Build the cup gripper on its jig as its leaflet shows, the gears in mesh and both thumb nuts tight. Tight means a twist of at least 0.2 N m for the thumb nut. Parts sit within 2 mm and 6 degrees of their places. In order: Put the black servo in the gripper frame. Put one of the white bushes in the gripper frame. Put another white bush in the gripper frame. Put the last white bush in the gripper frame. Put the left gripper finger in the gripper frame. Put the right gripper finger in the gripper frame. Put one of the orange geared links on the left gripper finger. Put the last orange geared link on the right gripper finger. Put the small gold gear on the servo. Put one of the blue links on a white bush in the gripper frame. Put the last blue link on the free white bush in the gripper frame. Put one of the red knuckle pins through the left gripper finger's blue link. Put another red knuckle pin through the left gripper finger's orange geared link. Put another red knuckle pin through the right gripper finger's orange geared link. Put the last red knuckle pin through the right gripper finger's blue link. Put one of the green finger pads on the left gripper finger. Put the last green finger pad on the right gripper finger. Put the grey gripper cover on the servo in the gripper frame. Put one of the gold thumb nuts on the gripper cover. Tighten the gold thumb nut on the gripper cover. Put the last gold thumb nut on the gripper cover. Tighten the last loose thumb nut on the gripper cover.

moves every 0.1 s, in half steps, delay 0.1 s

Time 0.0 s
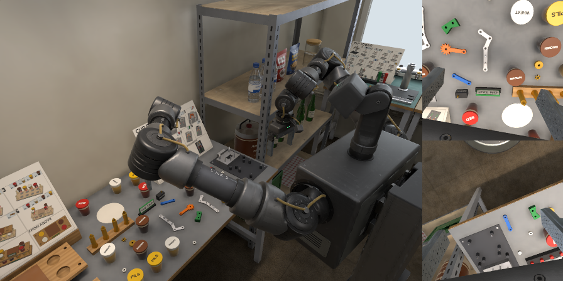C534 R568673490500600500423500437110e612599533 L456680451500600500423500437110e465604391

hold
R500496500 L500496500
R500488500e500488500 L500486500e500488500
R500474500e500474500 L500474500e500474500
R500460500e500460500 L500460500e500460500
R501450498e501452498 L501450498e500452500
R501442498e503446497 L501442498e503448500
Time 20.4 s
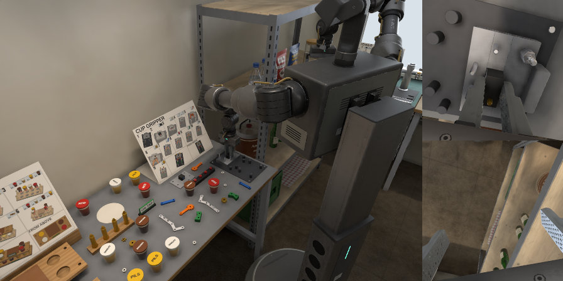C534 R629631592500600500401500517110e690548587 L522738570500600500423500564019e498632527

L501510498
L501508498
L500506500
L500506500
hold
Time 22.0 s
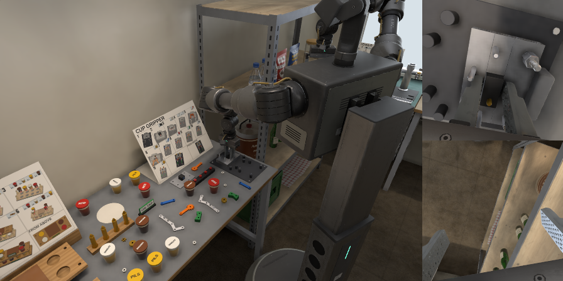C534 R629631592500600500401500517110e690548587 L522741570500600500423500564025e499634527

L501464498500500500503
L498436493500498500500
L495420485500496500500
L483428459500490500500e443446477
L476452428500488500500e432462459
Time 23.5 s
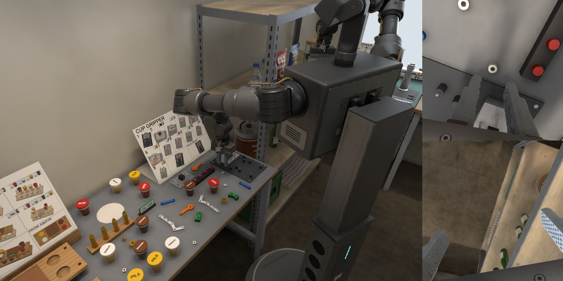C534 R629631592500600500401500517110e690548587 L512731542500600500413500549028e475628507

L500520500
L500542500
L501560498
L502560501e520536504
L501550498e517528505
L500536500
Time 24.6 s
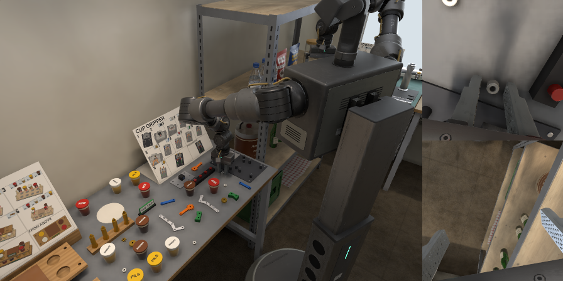C534 R629631592500600500401500517110e690548587 L512746542500600500413500549028e480637508

L500500500500500500479
hold
hold
hold
hold
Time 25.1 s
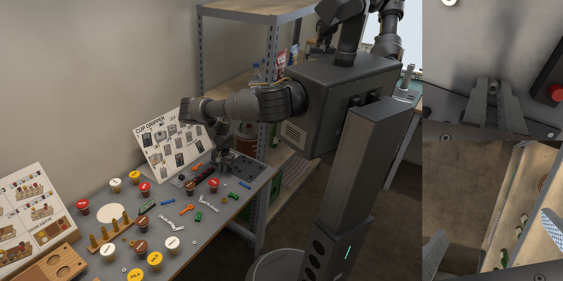C534 R629631592500600500401500517110e690548587 L512747542500600500413500549013e480638508

hold
L500480500
L500458500
L500428500
L500412503
L503406518e487436515
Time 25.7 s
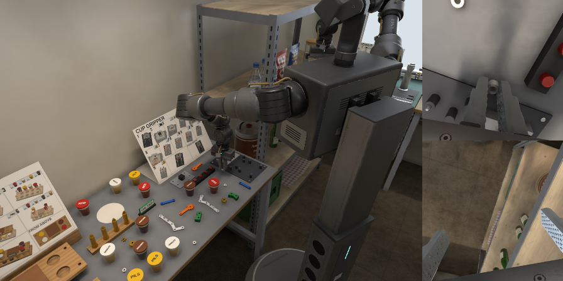C534 R629631592500600500401500517110e690548587 L512735542500600500413500549013e476630507

L508416539e503442530
L513446567e527460548
L517480587
L515520580
L512546556
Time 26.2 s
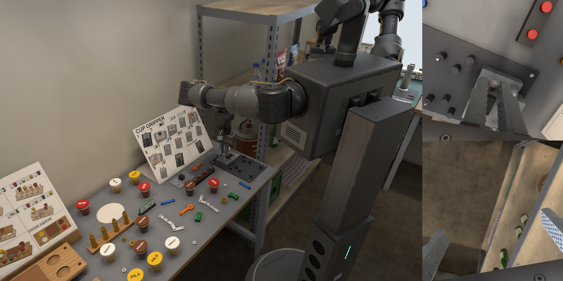C534 R629631592500600500401500517110e690548587 L515724555501600499413501549013e480622515

L506552527
L502544510
L499526502
L498510499
hold
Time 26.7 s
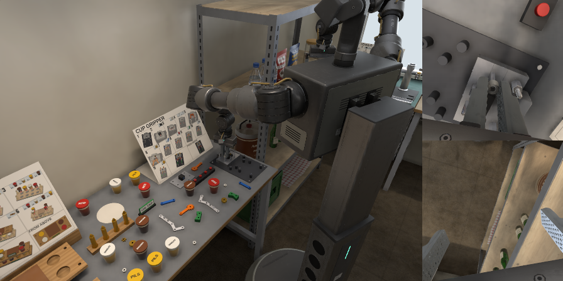C534 R629631591500600500401500516110e690548587 L516733561500600500413501549013e487629520

hold
hold
L500500500
L500502500
L500504500
L501508498
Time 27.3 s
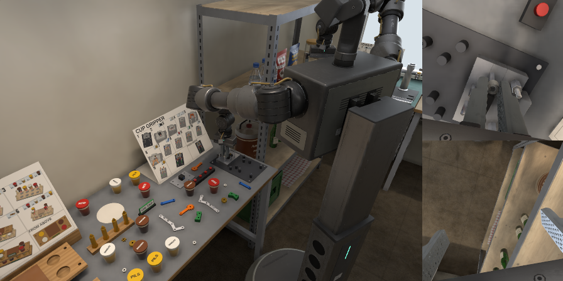C534 R629631592500600500401500517110e690548587 L516733561500600500413500549013e487629520

L500510500
L500512500
L500512500
L500512500
L500512500
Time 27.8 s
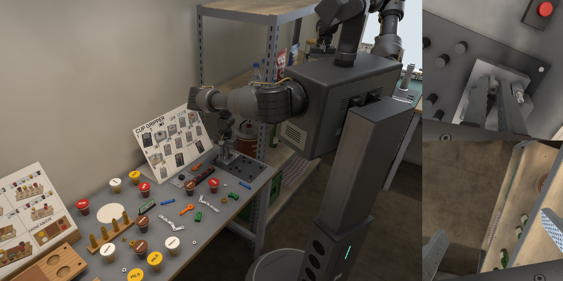C534 R629631592500600500401500517110e690548587 L516735561500600500413500549013e488631520

L500512500
L500512500
L500510500502500501500
L500510500
L500512500
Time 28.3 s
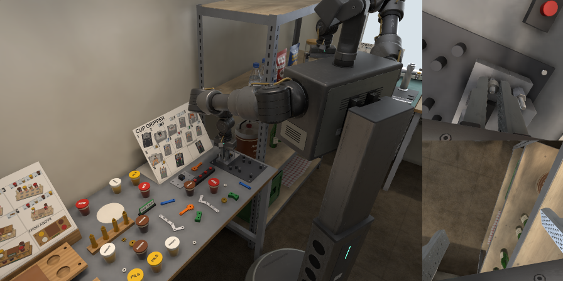C534 R629631592500600500401500517110e690548587 L516738561500600500413500549013e489633520

L500512500
L500512500
L500508500
hold
hold
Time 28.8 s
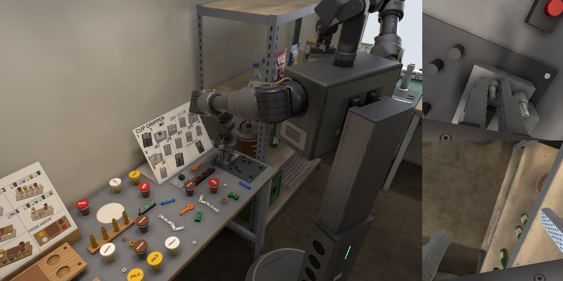C534 R629631592500600500401500517110e690548587 L516741561500600500413500549013e490635520

L500502500500500500515
L500502500500500500506
hold
hold
L500486500
L500462500e487470502
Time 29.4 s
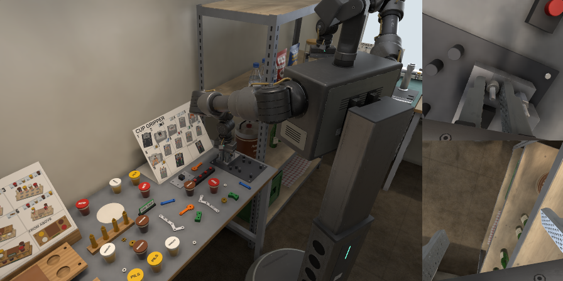C534 R629631592500600500401500517110e690548587 L516741561500600500413500549019e490635520

L499432489500512500509e473444500
L499410467500532500500e457430489
L496416432498554499500e443430471
L496442395498572499500e436448452
L494474367498582499500e438470440
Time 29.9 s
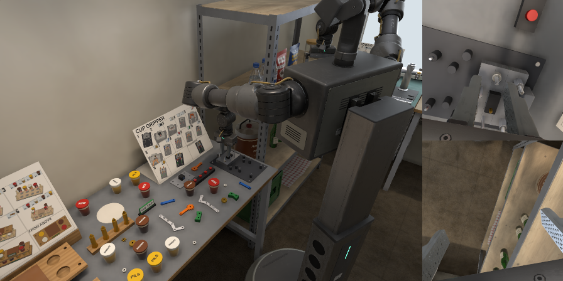C534 R629631592500600500401500517110e690548587 L516726555500600501424499565028e482622517

L495494354500588500500
L494510364500582500500
L498524381498574499500
L499536414497558500500
L500542452497538500500
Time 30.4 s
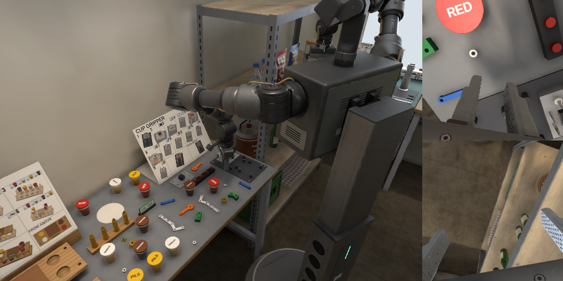C534 R629631591500600500401500517110e690548587 L515725522500600500486500599028e468622501

L499538480500520500500
hold
hold
hold
hold
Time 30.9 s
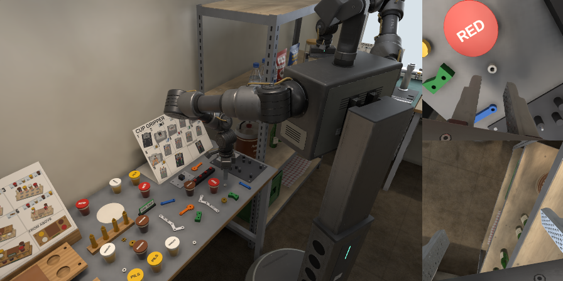C534 R629631592500600500401500517110e690548587 L515731518500600500499500600028e468625499

L502520501
L502542501e508542488
L503560500e512556486
L501560498
L500550500
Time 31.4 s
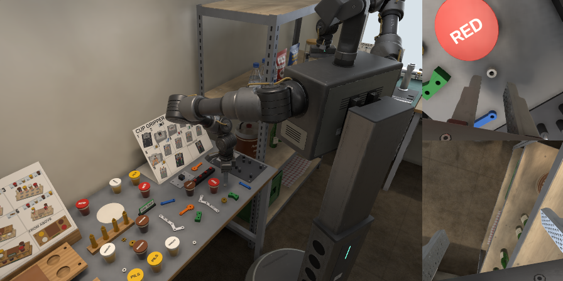C534 R629631592500600500401500517110e690548587 L515738518500600500499500600028e469631497

L500536500
L500522500
L503514500
L500506500
hold
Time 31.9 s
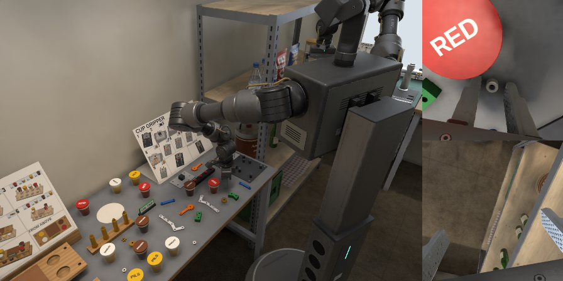C534 R629631592500600500401500517110e690548587 L515746518500600500499500600028e472638496

hold
L500500500500500500479
hold
hold
hold
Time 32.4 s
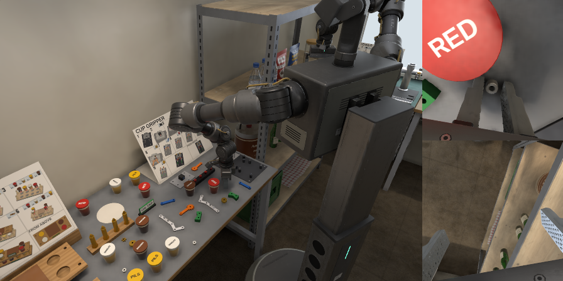C534 R629631592500600500401500517110e690548587 L515747518500600500499500600013e471638496

hold
hold
L500478500
L500452500
L500422503500504500500
L502410507497510500500
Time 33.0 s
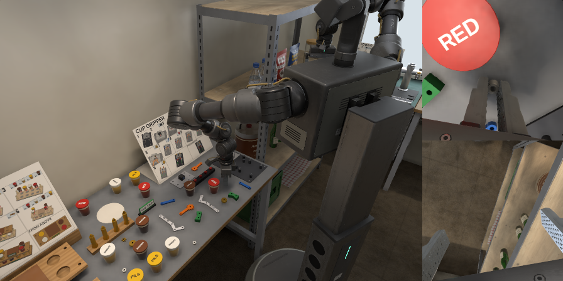C534 R629631592500600500401500517110e690548587 L515741518500600501499500600012e470635496

L506412532499522502500e498434536
L511426560500532500500e515436553
L517450584500538500500
L518472598498538499500
L519488605500538500500
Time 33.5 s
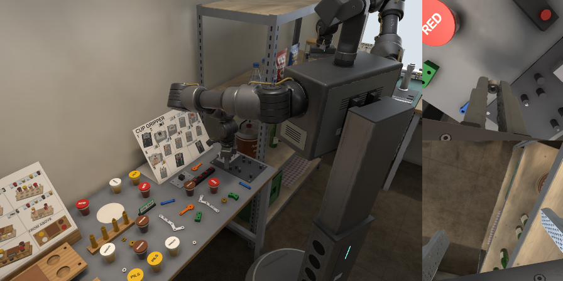C534 R629631592500600500401500517110e690548587 L518723530500600500521500598012e471621505

L519496605500538500500
L521504604502540501500
L521514601500540500500
L517528590502536501500
L515542574503532500500e560518544
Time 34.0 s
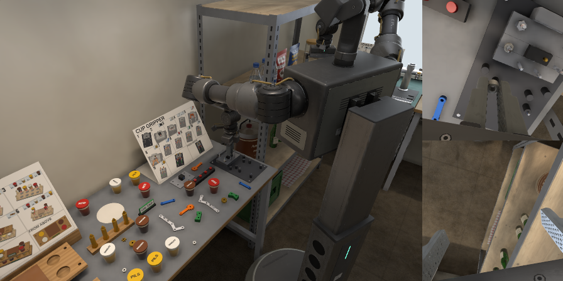C534 R629631592500600500401500517110e690548587 L523725557500600499554501584012e488620523

L509546545503522500500e543524527
L503542521501514498500
L500526503
hold
L498500499502500501500
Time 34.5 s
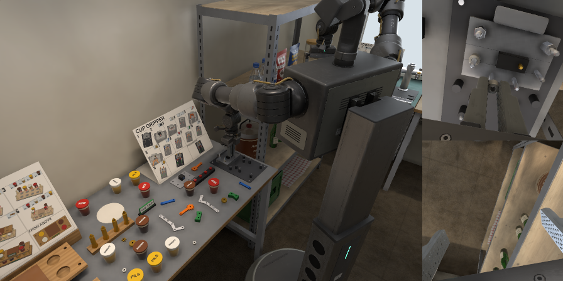C534 R629631592500600500401500516110e690548587 L524733563501600500564500577012e494624527

hold
hold
L501500498
L503500497
L503502497
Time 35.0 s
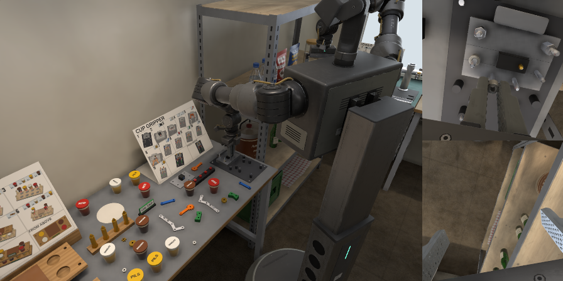C534 R629631592500600500401500517110e690548587 L524733563500600500564500577012e494624527

L501506498
L501510498
L501512498
L500512500
L500512500
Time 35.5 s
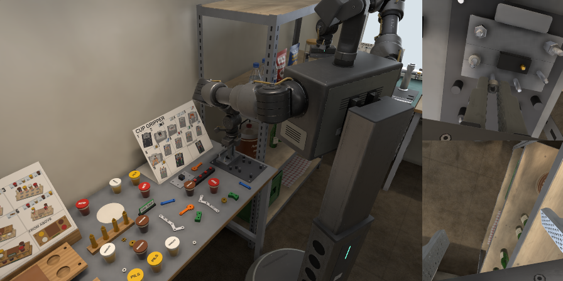C534 R629631592500600500401500517110e690548587 L524735563500600500564500577012e494626527

L500512500
L501512498
L500512500
L500512500
L500512500
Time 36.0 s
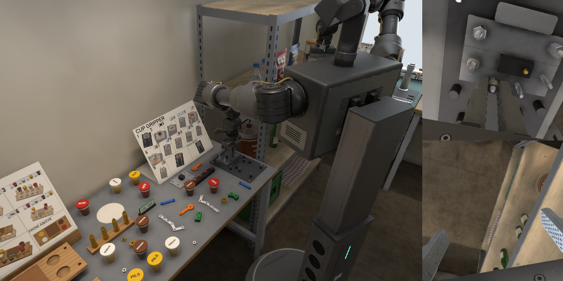C534 R629631592500600500401500517110e690548587 L524738563500600500564500577012e495628526

L500512500
L500512500
L501512498
L500508500
L500504500
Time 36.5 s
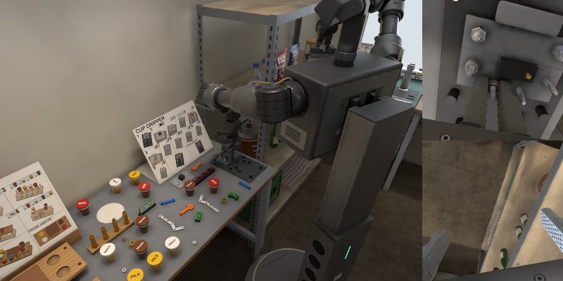C534 R629631592500600500401500517110e690548587 L524741563500600500564500577012e496630526

hold
hold
L500502500500500500514
L500502500500500500506
hold
hold
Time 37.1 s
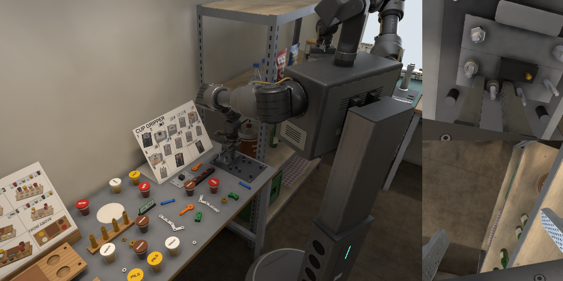C534 R629631592500600500401500517110e690548587 L524741563500600500564500577026e497631526

hold
hold
L498486499
L498466499
L495438493500500500509
L489418482
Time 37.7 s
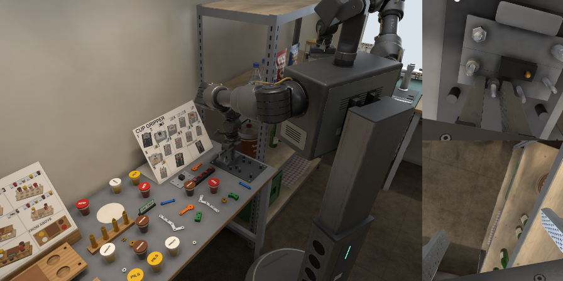C534 R629631592500600500401500517110e690548587 L524739563500600500564500577018e495629526

L473420461
L456442432e431448455
L443468410e425466440
L438484400e423478427
L441492397e429484424
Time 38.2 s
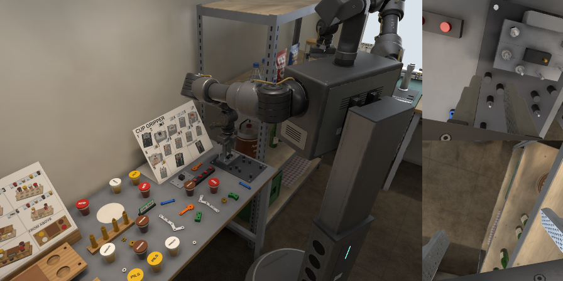C534 R629631592500600500401500517110e690548587 L517723551500600501564500577027e481616518

L444498394
L448498398
L448500393e437510394
L452500394e443514389
L453502390
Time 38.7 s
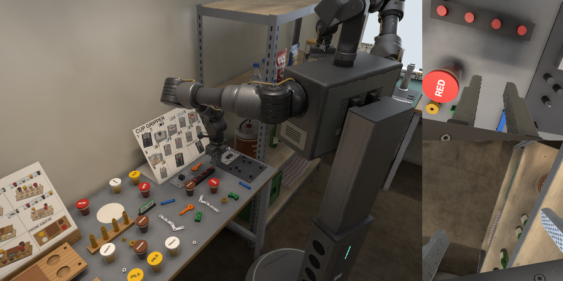C534 R629631592500600500401500517110e690548587 L502722524500600500564500577027e462616491

L458502391e457508382
L459500389e465510373
L462500389e472506369
L466500390
L469500387
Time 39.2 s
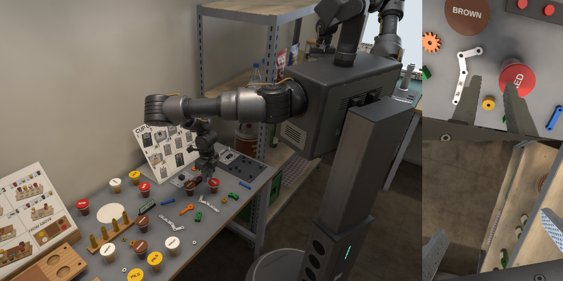C534 R629631592500600500401500517110e690548587 L492722497500600500564500577027e454617461

L470500386e497494359
L474500387e508494358
L477500384
L479500385
L481500385
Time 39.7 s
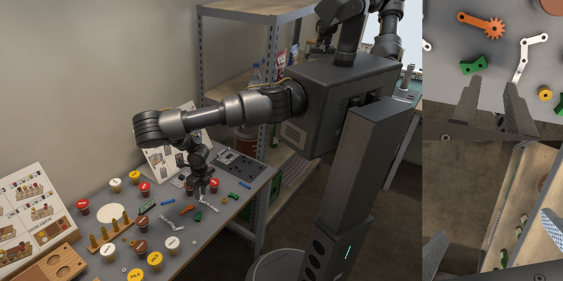C534 R629631592500600500401500517110e690548587 L485722469500600500564500577027e456614427

L485504383
L488506386
L490514390
L491524401
L494534425
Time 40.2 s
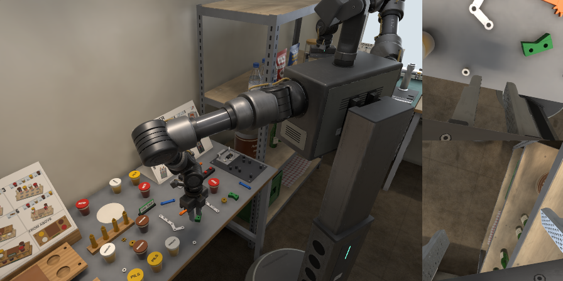C534 R629631591500600500401500517110e690548587 L482724444500600500564500577027e464607406

L499538459
L499532486
hold
hold
L503500500
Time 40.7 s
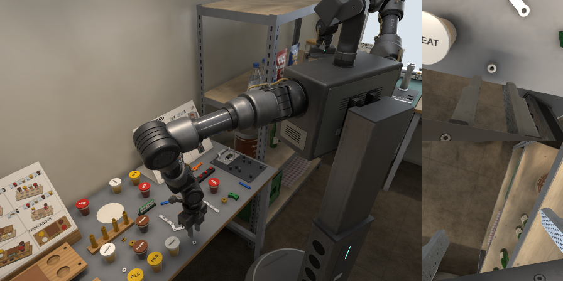C534 R629631592500600500401500517110e690548587 L481731434500600500564500577027e464607405

hold
hold
L500520500
L500540500
L501558498
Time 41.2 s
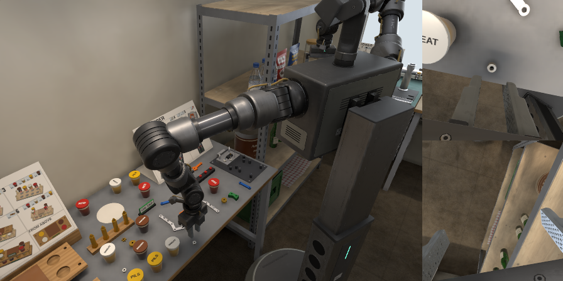C534 R629631591500600500401500517110e690548587 L482732434500600500564500577027e464608405

L500560497e487544539
L498552499e493540526
L501536498e498530514
L502520501
L500512500
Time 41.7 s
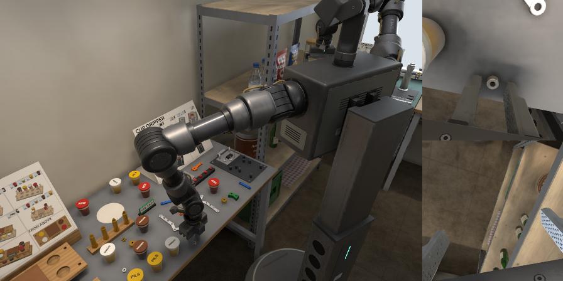C534 R629631592500600500401500517110e690548587 L482745434500600500564500577027e461618414

L500506500
hold
L500500500
L500500500500500500479
hold
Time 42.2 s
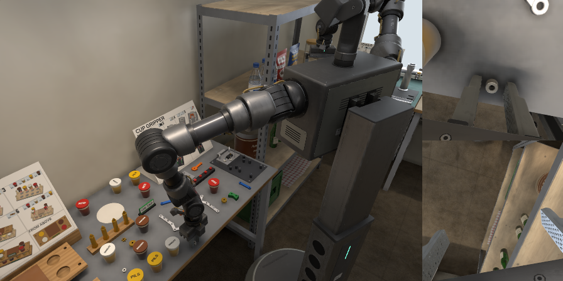C534 R629631592500600500401500517110e690548587 L482747434500600500564500577027e461619415

hold
L500500500
hold
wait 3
L501476498
L500448500
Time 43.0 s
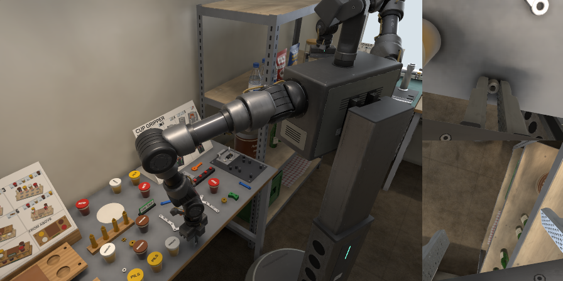C534 R629631592500600500401500517110e690548587 L482746434500600500564500577013e461619415

L499412507
L501396523
L507406559
L512432598
L512462628
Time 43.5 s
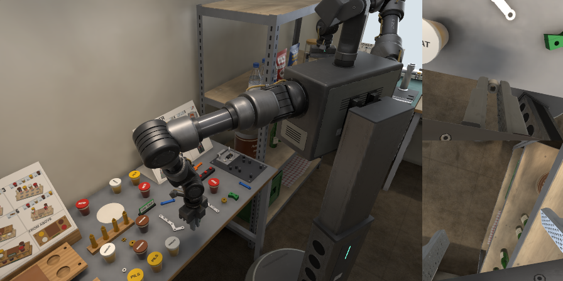C534 R630631591500600501401500517110e690548587 L483725443500600500564500577013e463607407

L515482641
L520496643
L524498639
L530498638e475550649
L533498635e484538651
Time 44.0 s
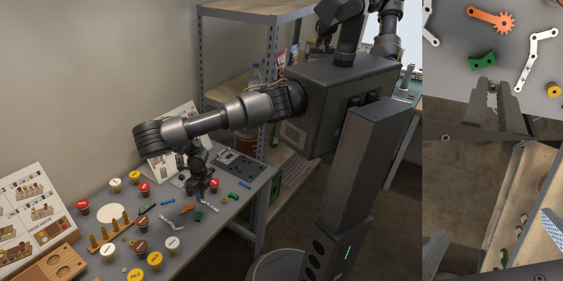C534 R629631592500600500401500517110e690548587 L488722477500600500564500577013e455621435

L538500635e496532656
L538502635
L544500635
L545500633
L552498628
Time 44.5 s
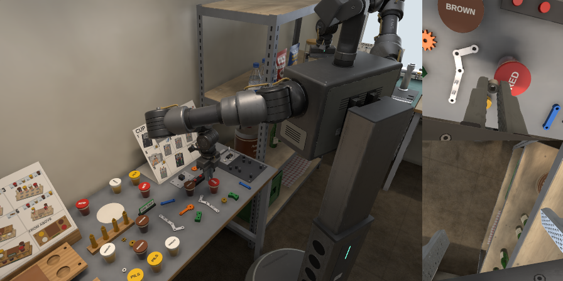C534 R629631592500600500401500517110e690548587 L496722506500600500564500577013e456627465

L555498631
L559500627e555500631
L559500627e564488631
L563500625e570486623
L567500623
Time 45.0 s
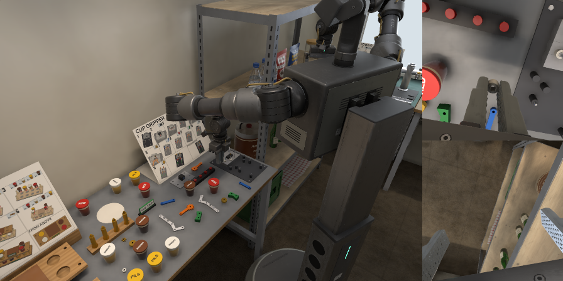C534 R629631592500600500401500517110e690548587 L510722538500600500564500577013e468629497

L568506619
L570512615
L561526597
L552538577
L531546546
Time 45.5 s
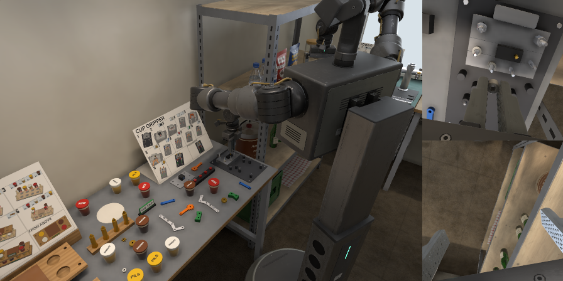C534 R629631592500600500401500517110e690548587 L526726565500600499564500577013e490630522

L514544520
L500532503
hold
hold
hold
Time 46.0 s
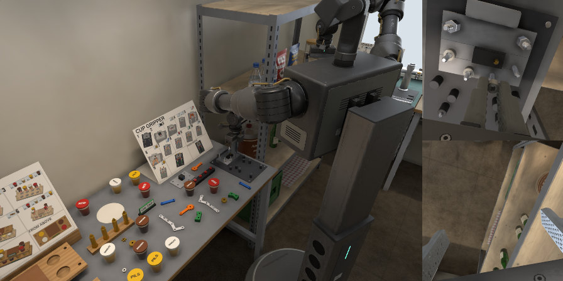C534 R629631592500600500401500516110e690548587 L529733569500600500564500577012e498635526

hold
L501500498
L503500497
L502502494
L501506496
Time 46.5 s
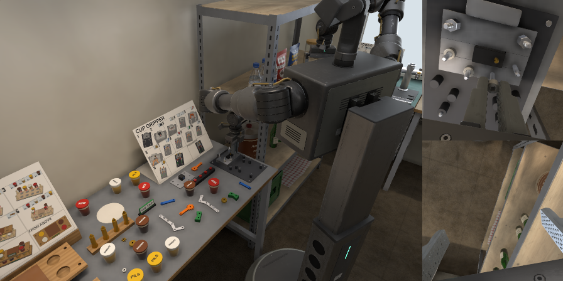C534 R629631592500600500401500517110e690548587 L529733569500600500564500577012e498635526

L501510498
L500512500
L500512500
L500512500
L500512500
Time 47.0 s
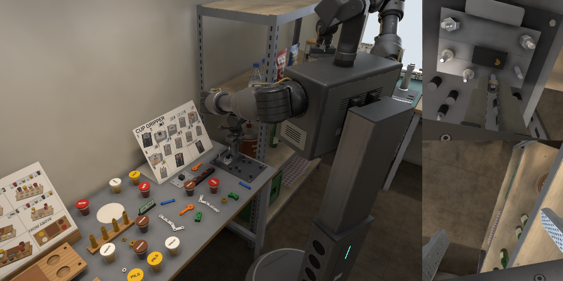C534 R629631592500600500401500517110e690548587 L529736569500600500564500577012e499637525

L500510500
L500512500
L501512498
L501512498
L500510500
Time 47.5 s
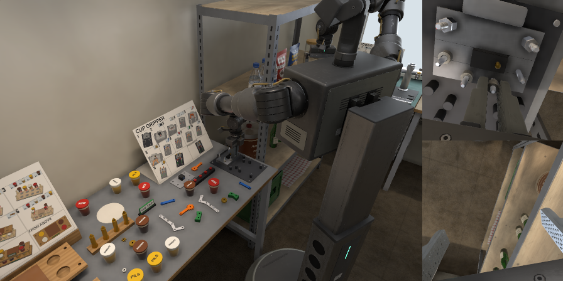C534 R629631592500600500401500517110e690548587 L529739569500600500564500577012e500639525

L500512500
L500512500
L501508498
L500504500
hold
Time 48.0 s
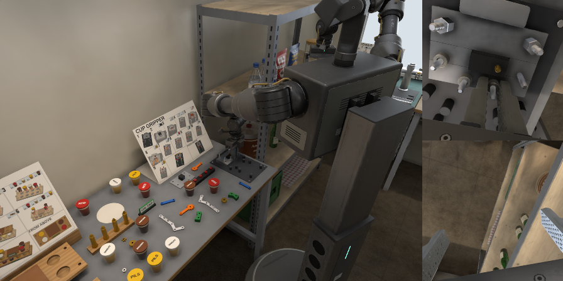C534 R629631592500600500401500517110e690548587 L529741569500600500564500577012e501640525

hold
L500502500500500500514
L500502500500500500506
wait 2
L500494500
L498474499
